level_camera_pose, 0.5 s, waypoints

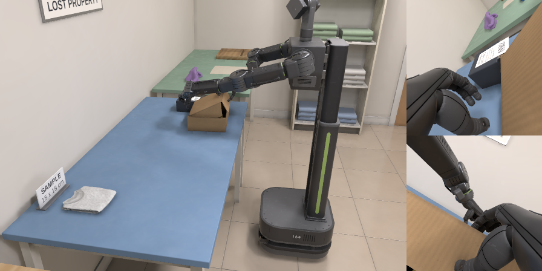R 116 663 1935, -55 80 -23, -84 -54 9, 53, tips 14 10 104, 18 73 105, 3 77 106, -11 90 103, -23 74 92. L -108 722 1967, -8 97 25, 32 26 -91, 27, tips 13 -19 105, 20 -59 105, 5 -59 105, -9 -34 55, -18 -33 50. Base. Camera 821, 0 42 91, 100 1 0
R529666734445580477416446509053t500500500i500500500m500500500r500500500l500500500 L473680742492597525532526409027t500500500i500500500m500500500r500500500l500500500 B500500500

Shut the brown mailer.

R529666734445580477416446509051t499502500i500499500 L474685742492597525532526409026t499499500l501500499
